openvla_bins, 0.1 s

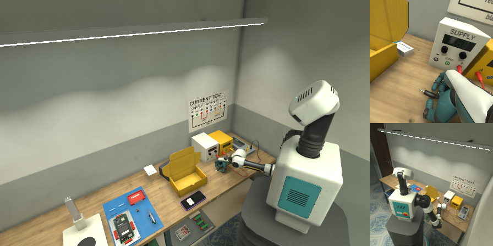R 251 354 1383, -29 91 30, -49 -41 77, 12, tips 17 28 106, 17 66 108, 7 43 74, -10 41 66, -22 39 60. Base. Camera 999, -4 -87 -50

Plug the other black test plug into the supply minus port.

128 128 128 128 128 128 32 128 128 128 128 128 128 128 128 128 128 128 128 128 128 128 128 128 128
